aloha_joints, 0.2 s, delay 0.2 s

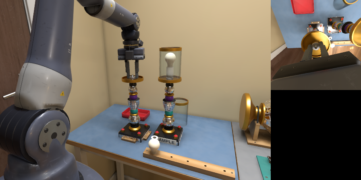R joints -2 27 73 0 79 165, 530 14 298, 1 0 -100, 28 -96 1, 28. Torso joints 461. Base. Camera -122 -348 458, 84 45 -29, 46 -89 -4
[-0.031, 0.480, 1.274, -0.004, 1.373, 2.887, 0.25, 0.461, 0.000, 0.000, 0.000]

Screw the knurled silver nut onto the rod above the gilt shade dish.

[-0.030, 0.478, 1.276, -0.005, 1.374, 2.878, 0.34, 0.461, 0.000, 0.000, 0.000]
